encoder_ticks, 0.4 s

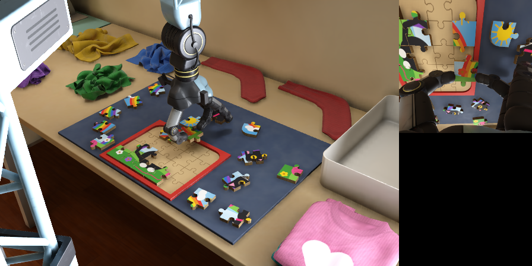R joints 19 73 -1 105 25 0 -11, 579 -190 814, 2 -2 -100, 84 -55 3, 41, tips 0 -33 158, 30 116 165, 0 31 160, -30 115 165. Torso joints 809. Camera -423 -435 1520, 81 18 -56, 19 -98 -4
2268,2882,2042,3246,2333,2046,1920,41,0,-33,158,30,116,165,0,31,160,-30,115,165,809

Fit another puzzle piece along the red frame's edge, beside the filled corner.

2199,2879,2076,3294,2621,1995,2214,26,0,-31,158,30,119,161,0,28,159,-30,115,165,809
